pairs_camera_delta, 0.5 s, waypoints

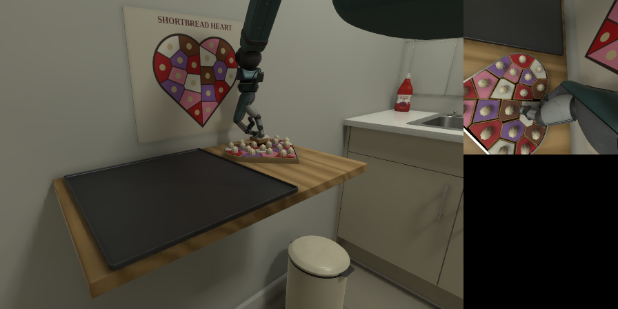R 86 -66 851, 61 76 22, -79 57 20, 0, tips 47 38 121, 20 43 118, 5 40 64. Base. Camera 234, -1 -96 -30

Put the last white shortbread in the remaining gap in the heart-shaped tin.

position x=-1 y=+20 z=+7 rotation rx=-0.1 ry=-0.7 rz=-0.3 thumb thumb_x=-3 thumb_y=+2 thumb_z=+0 index index_x=+0 index_y=+0 index_z=+0 middle middle_x=+0 middle_y=+0 middle_z=+0 | base forward=+0 left=+0 turn_left=+0.0
